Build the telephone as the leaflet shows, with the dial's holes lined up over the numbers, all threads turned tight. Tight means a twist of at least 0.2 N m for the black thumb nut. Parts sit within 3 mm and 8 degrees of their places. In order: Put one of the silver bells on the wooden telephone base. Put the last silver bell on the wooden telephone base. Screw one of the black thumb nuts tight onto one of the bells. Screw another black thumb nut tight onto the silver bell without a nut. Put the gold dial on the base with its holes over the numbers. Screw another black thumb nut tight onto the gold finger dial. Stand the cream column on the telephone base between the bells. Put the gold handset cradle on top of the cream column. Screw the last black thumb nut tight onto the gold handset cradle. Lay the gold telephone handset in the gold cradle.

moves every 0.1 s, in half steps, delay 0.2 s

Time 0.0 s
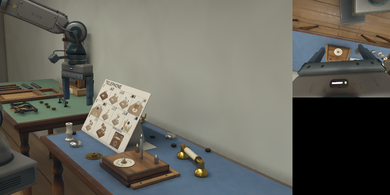C513 R440573542501600500423501564110e357489530

hold
R500492500
R501480503500500500466
R494482523500498500500
R489496551500496500500
R485520575500494500500
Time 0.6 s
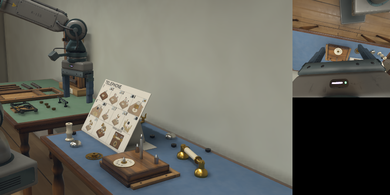C513 R440570543501600500423501564092e356489530

R482544587500494500500
R478558592500494500500
R478560592500494500500
R481558591502494501500
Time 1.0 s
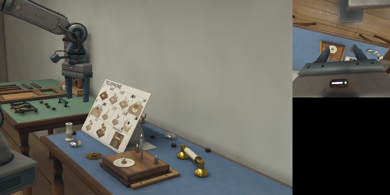C513 R437576559501600500421501561076e357489531

R481560591502494501500
R481560591500494500500
R480558593500492500500
R481558591502492501500
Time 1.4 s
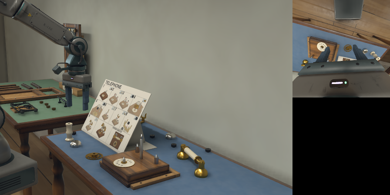C513 R432589578500600500418501557076e366489536

R481560591502492501500
R481560591500494500500
R480560593501494498500
R479558590501492498500
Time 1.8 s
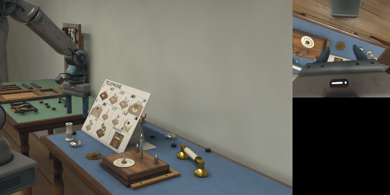C513 R428601598500600500415500553076e377490546

R479558590500492500500
R481560591502494501500
R481560591502494501500
R482560590501494498500
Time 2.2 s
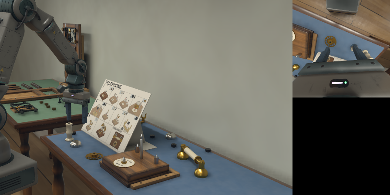C513 R423614617500600499412500548076e388495560

R480560588501494498500
R484566576
R488574553500496500500
R495568528
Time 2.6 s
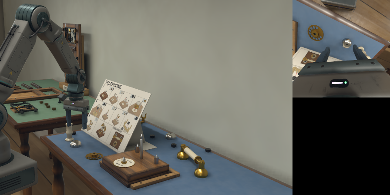C513 R419627636500600500410500545076e395505577

R498548511
R500524500
hold
R501502498
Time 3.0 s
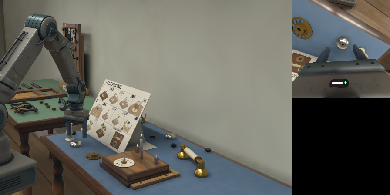C513 R418639642500600499410500543076e398513588

hold
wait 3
R497508501
R494518501
R492534502
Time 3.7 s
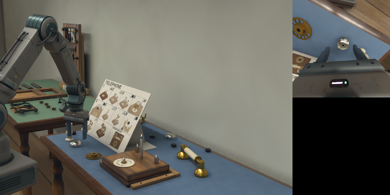C513 R418640642500600500410500543076e399514589

R492544502
R494542501
R499528502
R500514500
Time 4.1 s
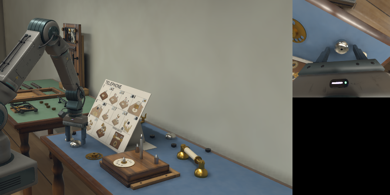C513 R416647642500600499410500543076e400517592

hold
hold
R500498500500500500460
R500498500500500500460
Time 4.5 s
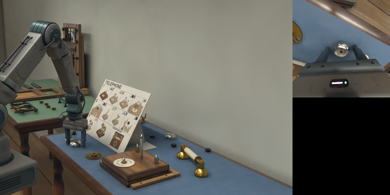C513 R416650642500600500410500543076e400520595

R500500500500500500460
R500500500500500500490
R500500500500500500490
R500500500500500500490
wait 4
R500488500
R502472497
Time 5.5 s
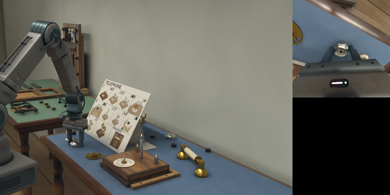C513 R416650642500600500410500543052e400519595

R513450492
R529436483
R556442468502500501500
R578456454
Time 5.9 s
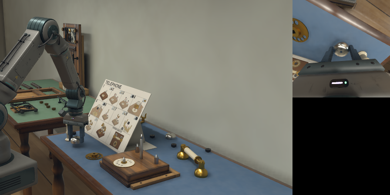C513 R418643641500600500410500543052e399516591

R589468447
R589470447
R589470447
R591470446
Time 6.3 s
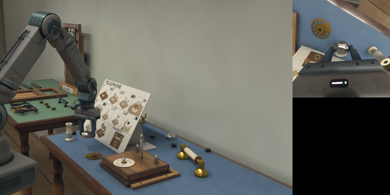C513 R434634631500600500410500543052e404511581

R592470447
R591470446
R589470447
R589470447
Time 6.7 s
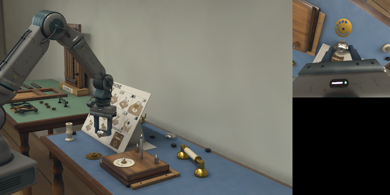C513 R454627620500600500410500543052e411510572

R591472449
R591470449
R589472447
R587478448
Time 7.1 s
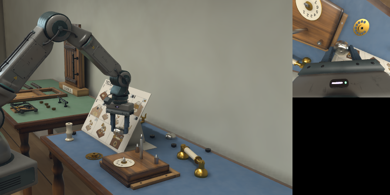C513 R473621609500600500410500543052e417511565

R570508458
R548538472
R525546485
R508534496
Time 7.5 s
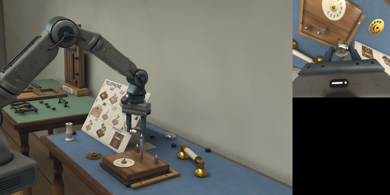C513 R489620599500600500410500543052e425515560

R498518499
hold
hold
hold
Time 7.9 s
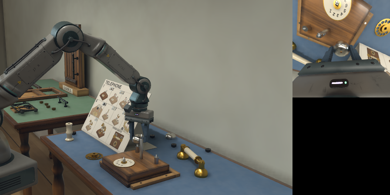C513 R491626598500600500410500543052e429519560

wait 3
R497510501
R496520502
R496534502
R496540502
R497536501
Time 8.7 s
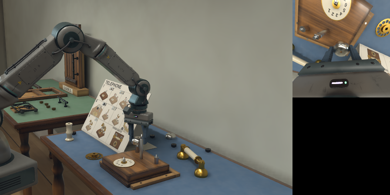C513 R491629599500600500410500543052e429520561

R499526502
R500520500
R500518500
R500510500
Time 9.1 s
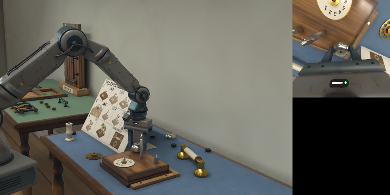C513 R490636599500600500410500543052e432523562

hold
hold
R500504500500500500516
hold
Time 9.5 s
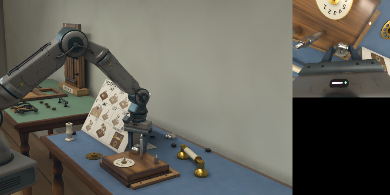C513 R491637599500600500410500543052e432524563

hold
hold
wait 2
R500488500
R500472500
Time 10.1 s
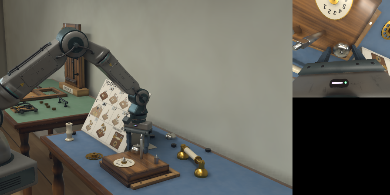C513 R491638599500600500410500543068e432524563

R500446500e485476483
R500424500
R500408500
R499400502
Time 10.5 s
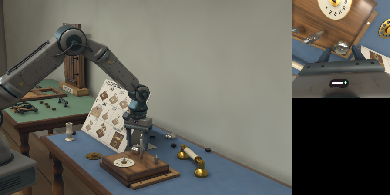C513 R490632599500600500410500543068e431522561

R500404500
R501414498
R502438501
R499462502
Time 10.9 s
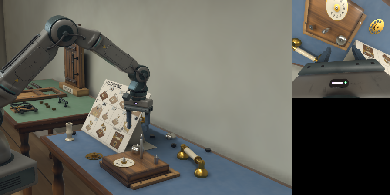C513 R490612599501600500410501543068e424514558

R499484502
R500496500
hold
hold
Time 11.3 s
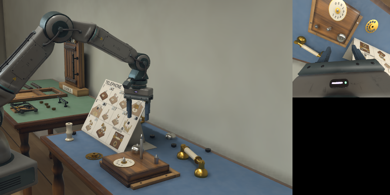C513 R490603599500600500410501543068e421511557

hold
R500490500e503492499
R500474500e503476499
R500458500e500462500
R500448500e498456499
R500450500e498456499
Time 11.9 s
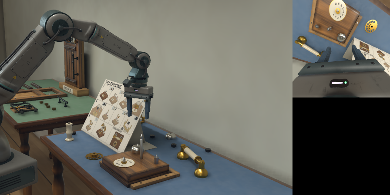C513 R490600599500600500410500543068e421509556

R500456500e500458500
R500460500e502460501
R500468500e503462502
Re503474502
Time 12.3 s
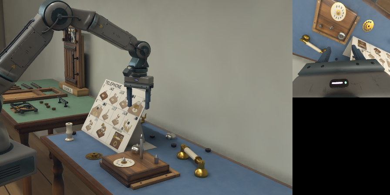C513 R490590599500600500410501543068e421500556

hold
hold
hold
hold
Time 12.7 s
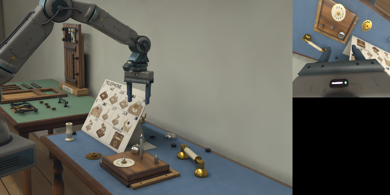C513 R491586599500600500410500543068e421494557

R500498500 B500500499
B506500491
B517500474
B529499455
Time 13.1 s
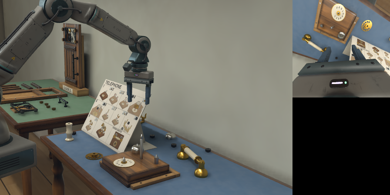C513 R491586599500600500410500544068e421494557

R504504500501500503500 B537498441
R502502497 B539498438
B536498444
R500498500 B529499457
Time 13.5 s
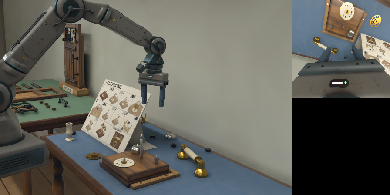C513 R508586589500600500417500555068e432494556

B518499474
R497498501 B507500494
B506500512
B513500528
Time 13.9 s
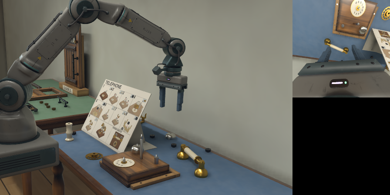C513 R522586579499600500423499564068e444494555

R502502505 B524501542
R501504507 B532501553
B538502562
R499498502 B542502569
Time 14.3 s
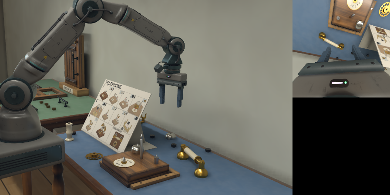C513 R523586596500600500418499557068e447494563

R501500503 B545503575
B547503577
R499500502 B547503578
B545503575
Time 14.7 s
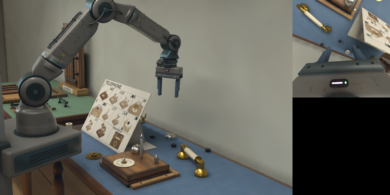C513 R522586638499600500408499540068e454494589

B541503570
B536503561
B531502549
R500498497 B524501536
